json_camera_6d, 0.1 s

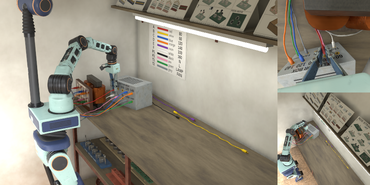R -172 -33 2771, 7 93 37, -69 -22 69, 12. Base. Camera 966, -1 -95 -31
{"arm": {"position": [-0.172, -0.033, 2.771], "rotation": [-0.723, 0.300, -0.622, -0.687, -0.223, 0.691], "gripper": 0.012}, "base": [0.000, 0.000, 0.000]}

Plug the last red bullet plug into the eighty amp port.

{"arm": {"position": [-0.169, -0.035, 2.773], "rotation": [-0.723, 0.301, -0.622, -0.687, -0.224, 0.691], "gripper": 0.000}, "base": [0.000, 0.000, 0.000]}
